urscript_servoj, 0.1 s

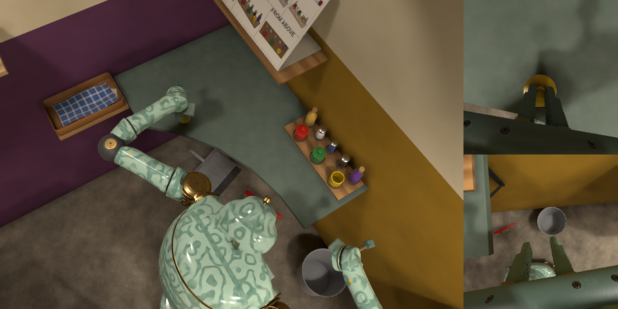R joints 133 56 -97 135 -121 100 41, 462 -196 108, 37 5 -93, 14 -99 0, 30. L joints 91 129 -76 122 116 -92 -110, 267 605 46, 15 19 -97, 75 -66 -1, 14. Torso joints 180. Base. Camera -28 -158 1451, 24 33 -91, 85 -53 3
servoj([2.3164, 0.9719, -1.7010, 2.3583, -2.1042, 1.7373, 0.7201]) # right
rq_move(187) # right
servoj([1.5965, 2.2570, -1.3285, 2.1210, 2.0266, -1.6024, -1.9134]) # left
rq_move(222) # left
set_torso([0.180])
set_base([0.000, 0.000, 0.0000])

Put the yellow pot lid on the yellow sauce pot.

servoj([1.5412, 2.2312, -1.2222, 2.1511, 2.0919, -1.6484, -1.8544]) # left
rq_move(255) # left
set_base([0.000, 0.000, 0.0003])
